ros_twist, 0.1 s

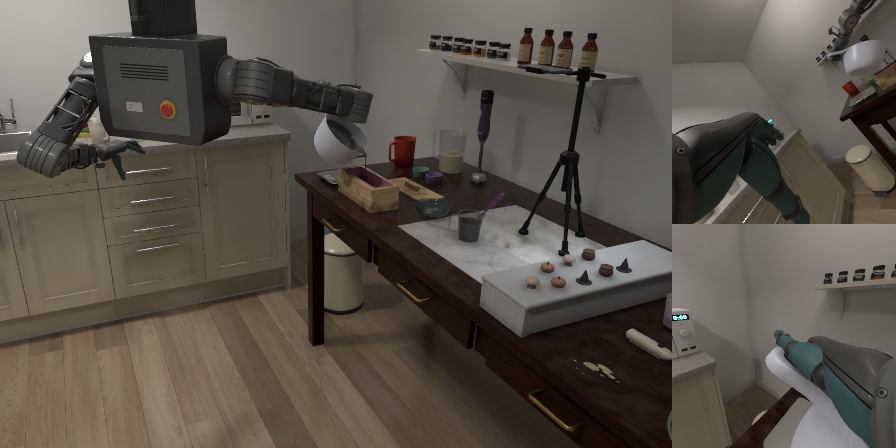R 746 -153 1126, 41 49 -77, 90 -36 26, 0, tips 65 97 78, 23 47 57, 5 45 55, -11 39 73. L 254 367 1000, 64 -6 -77, -75 18 -64, 96, tips 15 12 123, 21 -106 124, 4 -106 125, -13 -107 122. Base. Camera -1321 -977 1576, 87 32 -38, 35 -94 1

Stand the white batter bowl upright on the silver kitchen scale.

right_twist: {linear: {x: 0.000, y: 0.005, z: -0.002}, angular: {x: 0.08, y: -0.14, z: 0.01}}
right_gripper: {position: 0.000}
right_thumb: {thumb_x: 0.000, thumb_y: 0.000, thumb_z: 0.000}
right_index: {index_x: 0.000, index_y: 0.000, index_z: 0.000}
right_middle: {middle_x: 0.000, middle_y: 0.000, middle_z: 0.000}
right_ring: {ring_x: 0.000, ring_y: 0.000, ring_z: 0.000}
left_twist: {linear: {x: 0.000, y: 0.000, z: 0.000}, angular: {x: 0.00, y: 0.00, z: 0.00}}
left_gripper: {position: 0.096}
left_thumb: {thumb_x: 0.000, thumb_y: 0.000, thumb_z: 0.000}
left_index: {index_x: 0.000, index_y: 0.000, index_z: 0.000}
left_middle: {middle_x: 0.000, middle_y: 0.000, middle_z: 0.000}
left_ring: {ring_x: 0.000, ring_y: 0.000, ring_z: 0.000}
cmd_vel: {linear: {x: 0.000, y: 0.000}, angular: {z: 0.00}}
